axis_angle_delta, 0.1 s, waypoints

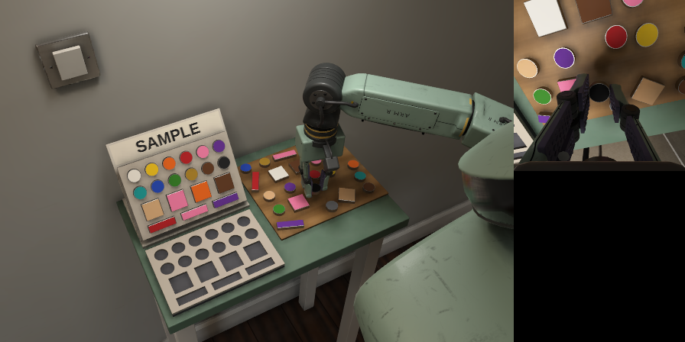R 628 -109 53, 0 0 -100, -32 -95 0, 24. Base. Camera 63 354 833, 61 -35 -72, -51 -86 -1

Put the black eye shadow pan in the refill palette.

position: -1.0 9.0 0.6; rotation: 0.02 -0.03 -1.00 0.5; gripper: 1.8
base: 0.0 0.0 0.0
